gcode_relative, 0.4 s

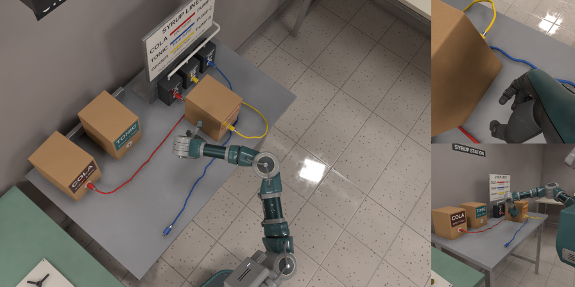R 673 -285 98, 71 -28 -65, -69 -49 -54, 18, tips 16 22 124, 16 66 124, 6 44 73, -10 40 65, -21 39 59. Base. Camera 144 218 1665, 26 -32 -91, -64 -77 9

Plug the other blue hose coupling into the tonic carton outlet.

G91 G1 X-21.2 Y27.8 Z-0.2 A-1.6 B2.6 C15.8 S24.3
M100 (thumb) 0.0 -5.1 1.4
M100 (index) -1.0 8.3 1.5
M100 (middle) 0.0 -1.0 0.5
M100 (ring) 0.0 -0.3 1.0
M100 (little) -0.3 1.1 0.1
M100 (base) 0.0 0.2 0.1
